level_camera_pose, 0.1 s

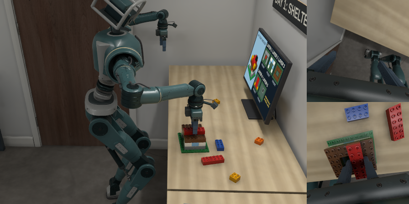R 179 847 1310, 0 100 -1, 5 -1 -100, 31. L 55 732 2144, 1 100 0, 13 0 -99, 110. Base. Camera 934, 0 47 88, 100 1 0
R545712577500600499505499400031 L514683786501600500513500401110 B500500500

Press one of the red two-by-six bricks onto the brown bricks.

R545715577500600499505499400000
